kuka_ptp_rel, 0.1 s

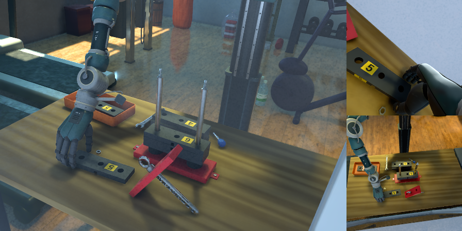R joints 68 36 -128 56 28 -9 89, 620 -288 821, 0 0 -100, 100 8 0, 65, tips 15 7 125, 21 87 125, 4 87 126, -12 88 122, -28 89 109. Torso joints 885. Base. Camera 1184 241 1395, -80 -35 -49, -44 90 7

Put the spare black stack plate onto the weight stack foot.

PTP_REL {A1 -0.18, A2 -0.06, A3 0.15, A4 -0.16, A5 -0.08, A6 0.03, A7 -0.01}
GRIP(65.1)
